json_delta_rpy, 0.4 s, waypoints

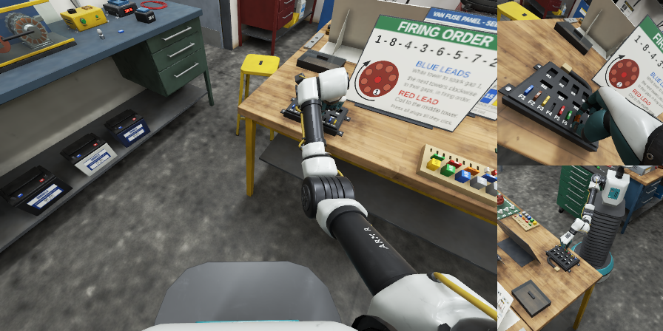R 686 -289 50, 5 -3 -100, 83 -55 6, 4, tips 15 34 123, 16 61 125, 6 45 63, -10 43 56, -22 42 51. Base. Camera 99 -3 531, 59 -1 -81, -1 -100 0

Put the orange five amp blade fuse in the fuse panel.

{"arm": {"position": {"x": -1.4, "y": 1.3, "z": -7.7}, "rotation": {"roll": 0.3, "pitch": 1.1, "yaw": 0.1}, "grip": 0.00, "thumb": {"thumb_x": 5.2, "thumb_y": 37.1, "thumb_z": -19.7}, "index": {"index_x": 7.8, "index_y": -38.1, "index_z": -22.0}, "middle": {"middle_x": -0.1, "middle_y": 0.1, "middle_z": 0.0}, "ring": {"ring_x": -0.1, "ring_y": 0.3, "ring_z": -0.4}, "little": {"little_x": 0.5, "little_y": 0.0, "little_z": 0.0}}, "base": {"forward": 0.0, "left": 0.1, "turn_left": 0.0}}
